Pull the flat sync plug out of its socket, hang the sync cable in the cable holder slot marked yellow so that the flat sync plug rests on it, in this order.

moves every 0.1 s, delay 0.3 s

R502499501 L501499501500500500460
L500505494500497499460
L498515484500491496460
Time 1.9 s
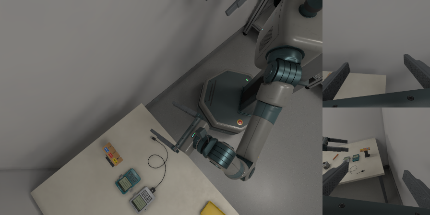C572 R548657401430543443453531582128e626593511 L498690298430544556561495579128e587734251

L496526474499485494460
L494533467499481492479
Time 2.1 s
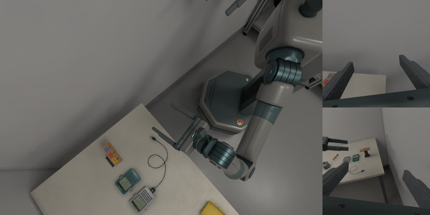C572 R548657401430544443453531582128e626593511 L498690298430544556560494579092e587734251

L494537463499480492500
L494539461499479491500
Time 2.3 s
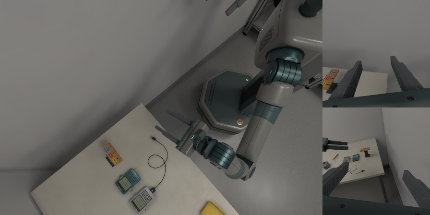C572 R548657401430544443453531582128e626593511 L497694295428545552556493583053e588735251

L494539461499479491500
L494538461499478491500
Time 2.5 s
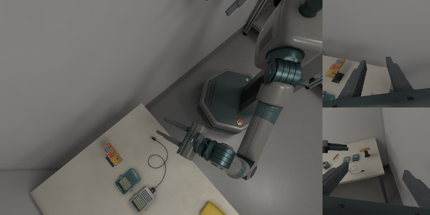C572 R548657401430544443453531582128e626593511 L496698290425548546548492587047e591737252

L495538461499478491500
L496538461498478491500
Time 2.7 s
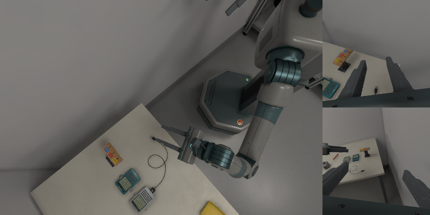C572 R548657401430544443453531582128e626593511 L495707282423553534534489593047e594740253

L496538461498479491500
L496538461499479491500
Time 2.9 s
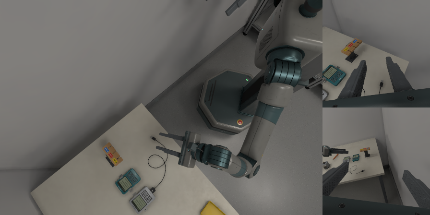C572 R548657401430544443453531582128e626593511 L494714275422558524521487597047e596742253

L496538461499479491500
L497538462499478491500
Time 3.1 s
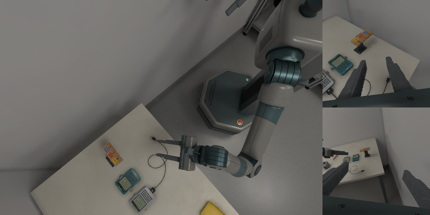C572 R548657401430544443453531582128e626593511 L493719270422561516511487599047e599743254

L497538462498478491500
L498538462498478491500
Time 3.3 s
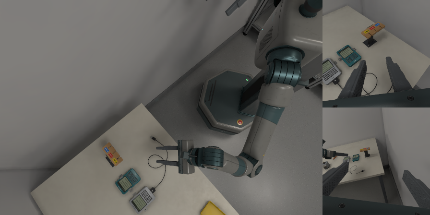C572 R548657401430544443453531582128e626593511 L492727261425566504494487599047e600744254

L498538462499479491500
L498537462499479491500
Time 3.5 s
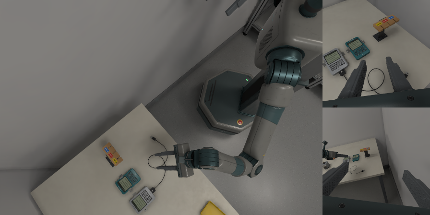C572 R548657401430544443453531582128e626593511 L491734254429570494481488597047e601745254

L498537462499479491500
L498536462498479491500
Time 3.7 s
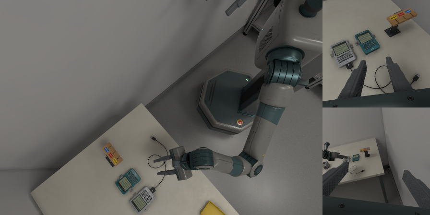C572 R548657401430544443453531582128e626593511 L491741247434574485468491594047e601745254

L499533466499480492500
L500529471499483493500e491487493
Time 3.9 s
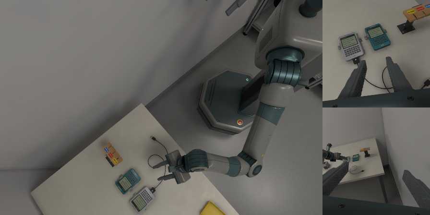C572 R548657401430544443453531582128e626593511 L490748241441577477456493589047e600745255

L501520480499488495500e495485491
L501509489e498488492
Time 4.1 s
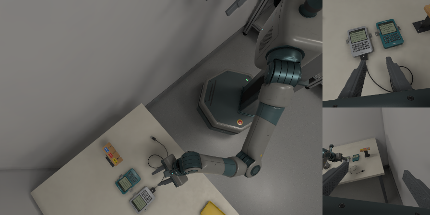C572 R548657401430544443453531582128e626593511 L490755234449580470445496583047e598744254

Le499495497
L501498500500499500500
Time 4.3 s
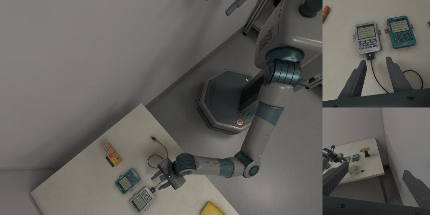C572 R548657401430544443453531582128e626593511 L490759230454582466438498578047e596743254

hold
hold
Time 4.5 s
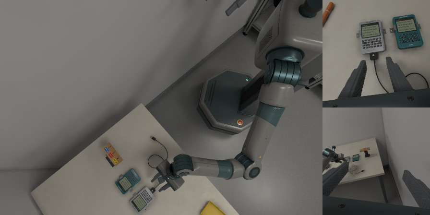C572 R548657401430544443453531582128e626593511 L490762227458583463434500575047e596740252

hold
hold
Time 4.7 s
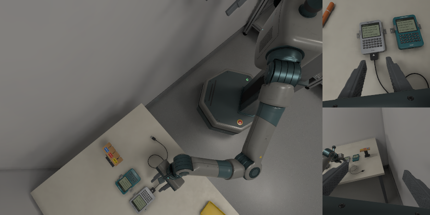C572 R548657401430544443453531582128e626593511 L490762227458583463433500575047e596739252

hold
L502497501
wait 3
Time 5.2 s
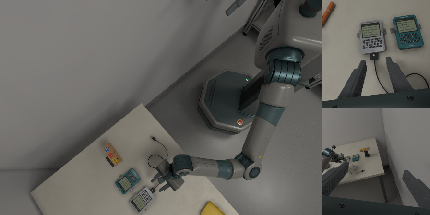C572 R548657401430544443453531582128e626593511 L490762227459583463433500574047e596739252

L498509495501500498500
L494519490503501496500
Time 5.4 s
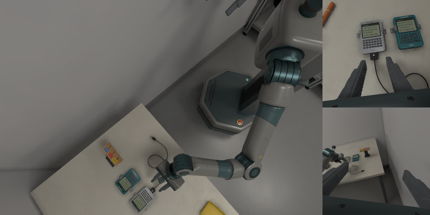C572 R548657401430544443453531582128e626593511 L490762227458583463433500575047e596739252

L491527486505501495500
L491527486505501495500
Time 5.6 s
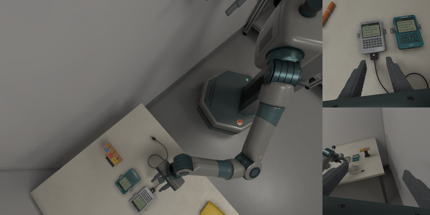C572 R548657401430544443453531582128e626593511 L490762227459583463433500575047e596739252

L493523489
L495517492502500498500
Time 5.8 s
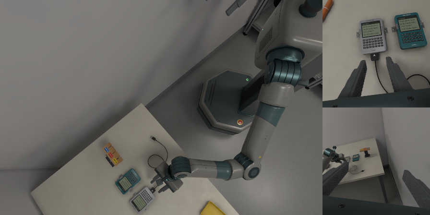C572 R548657401430544443453531582128e626593511 L489766225461585465434500575047e595739252

L497514495
L497512496
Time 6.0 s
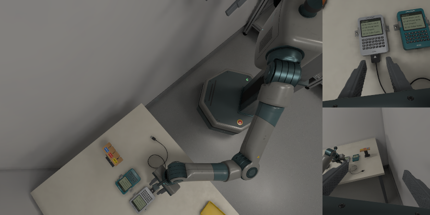C572 R548657401430544443453531582128e626593511 L487771222463587468434500575047e593738252

L498508498
hold
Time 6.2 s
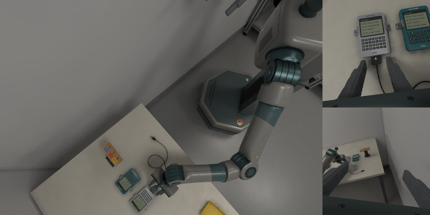C572 R548657401430544443453531582128e626593511 L486774221465588469434500575047e591738252

hold
hold
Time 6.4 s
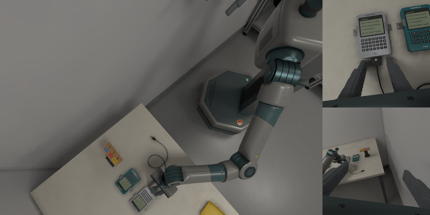C572 R548657401430544443453531582128e626593511 L486776220465588469434500575047e591738252

L501498501500500500460
L501498501500500500460
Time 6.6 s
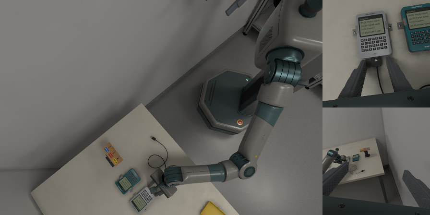C572 R548657401430544443453531582128e626593511 L485777220465588469434500575047e591738253

L501498501500500500468
hold
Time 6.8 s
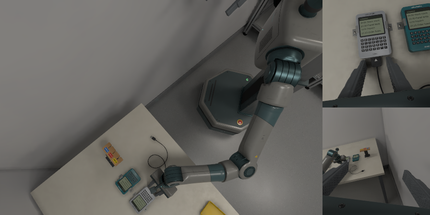C572 R548657401430544443453531582128e626593511 L485777220465588469434500575046e591738253

hold
L504498503
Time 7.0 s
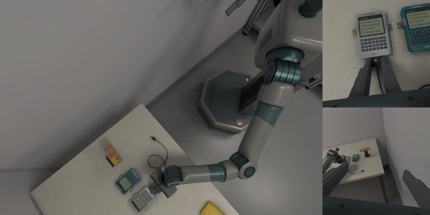C572 R548657401430544443453531582128e626593511 L485777220465588469434500575023e590738253

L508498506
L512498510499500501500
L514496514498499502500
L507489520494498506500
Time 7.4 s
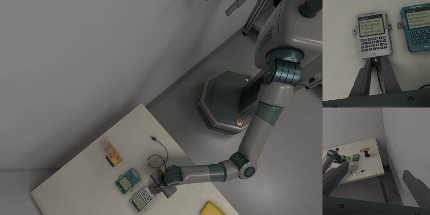C572 R548657401430544443453531582128e626593511 L485777220465588469434500575023e591738253

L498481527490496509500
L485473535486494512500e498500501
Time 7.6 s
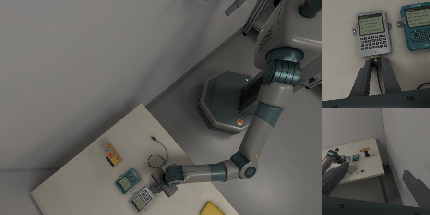C572 R548657400430544443453531582128e626593511 L487777221464588469434500575023e592739253

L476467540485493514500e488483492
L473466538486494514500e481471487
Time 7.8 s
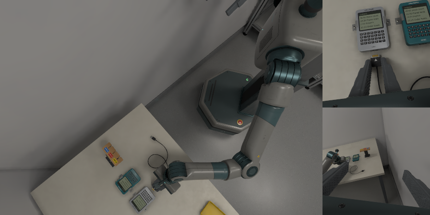C572 R548657401430543443453531582128e626593511 L488777223463587467433500575023e595741253

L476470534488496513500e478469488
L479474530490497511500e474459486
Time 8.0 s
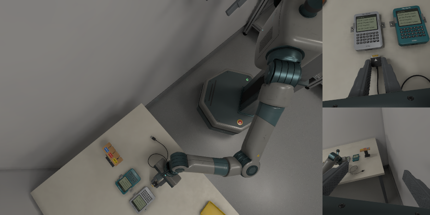C572 R548657401430544443453531582128e626593511 L487772230458581458431502572024e596743254

L484479524492497508500e475455485
L489484517494498506500e478456487
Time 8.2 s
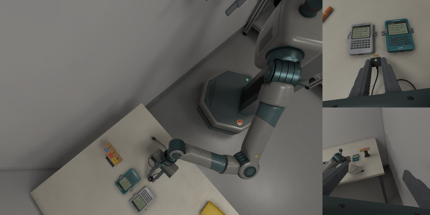C572 R548657401430544443453531582128e626593511 L481766237454572448427503569023e592738252

L493489513496499504500e482464491
L494490510497499504500e483468494
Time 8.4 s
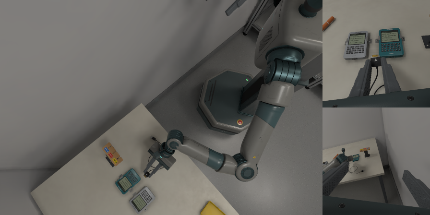C572 R548657401430544443453531582128e626593511 L477762242451565443426502567023e588732250

L494490510497499503500e481469496
R501499501 L494489510497499504500e481470498
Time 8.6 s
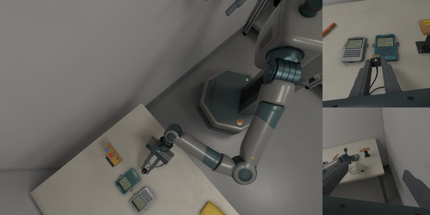C572 R548657401430544443453531582128e626593511 L475759245449561439424502565023e584724247

L494489511497499503500e480471500
L494489511497499504500e480473502
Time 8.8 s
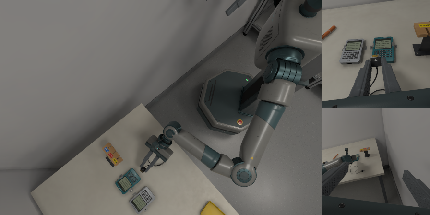C572 R548657401430544443453531582128e626593511 L473758247448558437424502565023e581719246

L494490510496498503500e480475503
L495491510496498503500e480479505
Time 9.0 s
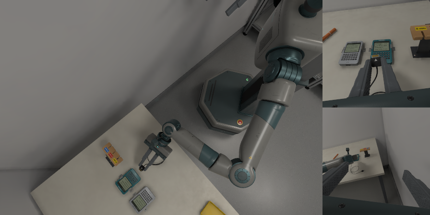C572 R548657401430544443453531582128e626593511 L472756249448556436423502564023e578713245

L495491509497498503500e481479505
L495491509497499503500e482481506
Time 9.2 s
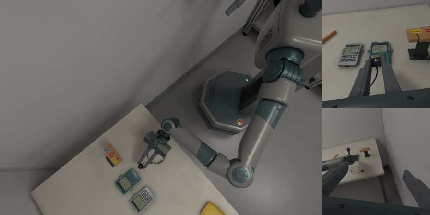C572 R548657401430544443453531582128e626593511 L471754251447553434423502564023e574708245

L496490509497499503500e483482506
L496491509497499503500e482483508
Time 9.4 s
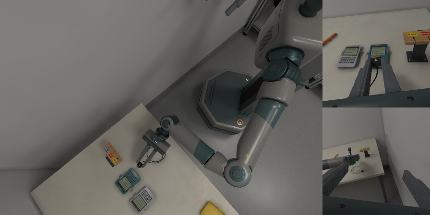C572 R548657401430544443453531582128e626593511 L470753252447551432422502563023e571704246

L495491510497499503500e482486509
L495491509497498503500e481485510
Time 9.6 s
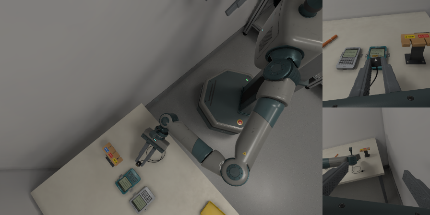C572 R548657401430544443453531582128e626593510 L468752254446548431421501562023e568701247

L495491509497498503500e481488511
L495490509496498503500e481486511
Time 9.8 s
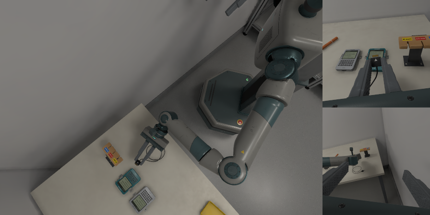C572 R548657401430544443453531582128e626593510 L468751255446546430421501561023e565698248

L492488514495498504500e477487515
L490483518493498506500e470483521
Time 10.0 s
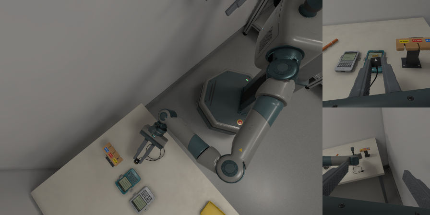C572 R548657401430544443453531582128e626593511 L466749257446544428420501561023e562695249

L490484517494498506500e473486520
hold
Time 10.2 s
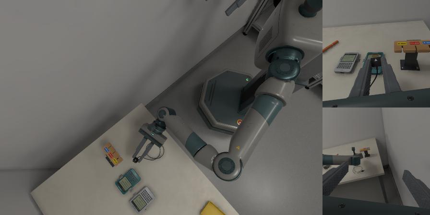C572 R548657401430544443453531582128e626593511 L465748258446541427420501560023e559693251

hold
hold
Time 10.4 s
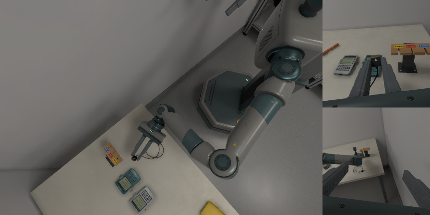C572 R548656401430544443453531582128e626592511 L463746261446537425419500559023e554690254

L491501504496498503500e481497517
L479502509492496505500e465495533
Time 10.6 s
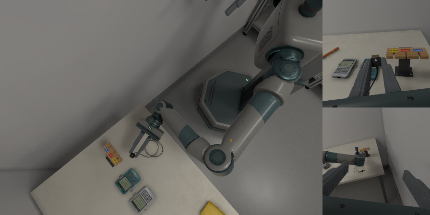C572 R548657401430544443453531582128e626593510 L461743263445533423418500558023e551688257

L469502509488495508500e454493546
L468501504487496509500e457495547
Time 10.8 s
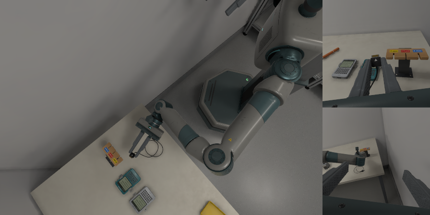C572 R548657401430544443453531582128e626593510 L461743263445532423418500558023e550688257

L473500495489497508500e469496537
Re500502500 L480498490492499506500e481498525
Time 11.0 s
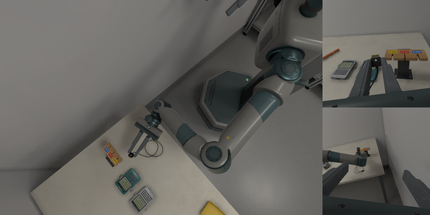C572 R548656400430544443453531582128e626592511 L460744263446530421418500557023e546687261

L485499488494500504500e489499515
L488499489496500503500e491501512
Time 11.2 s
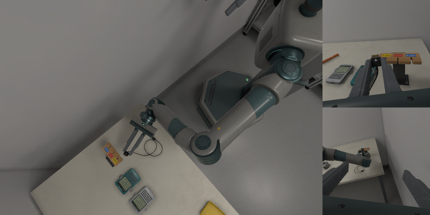C572 R548657401430544443453532582128e625592511 L452745265448519417415500553023e537686269

Re499501500 L488499491496500502500e492501511
L489499491497500502500e493502510
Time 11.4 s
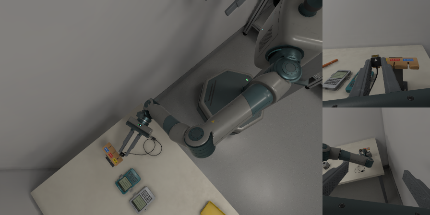C572 R548657401430544443453531582128e625592511 L448745263448512415415500552023e533685274

L491501492497500502500e494501510
L493502494
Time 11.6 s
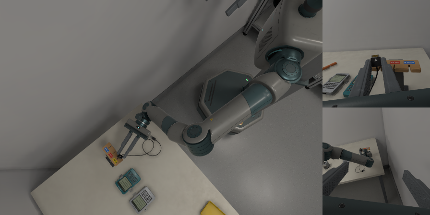C572 R548657400430544443453531582128e626593510 L446745261448508415415500553023e532686276

L497501496499500501500
L499500499
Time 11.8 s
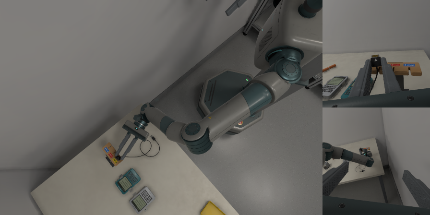C572 R548657401430544443453531582128e626593510 L444745259448506415415500552023e531686277

hold
hold
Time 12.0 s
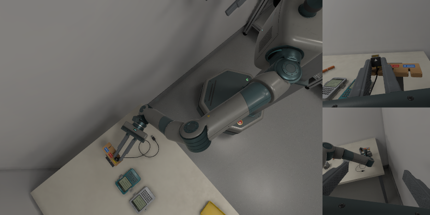C572 R548657401430544443453531582128e626593511 L442746258448504415415500552023e530686279

hold
L501498500500500500540
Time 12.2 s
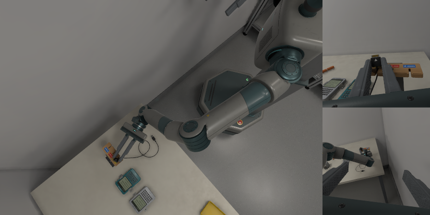C572 R548657401430544443453531582128e626593511 L441746257448504415415500552023e529686279

L501498500500500500540
L501498500500500500533
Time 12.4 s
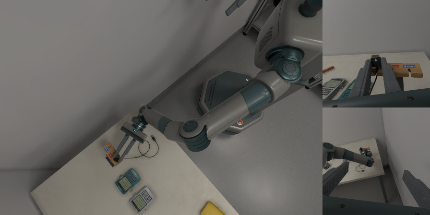C572 R548657401430544443453531582128e626593511 L441746257448504415415500552023e529686279

hold
hold
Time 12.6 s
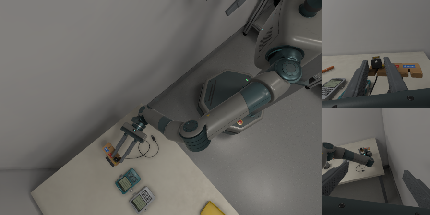C572 R548657401430544443453531582128e626593511 L441746257448504415415500552037e529686279

hold
L504497505501500500500
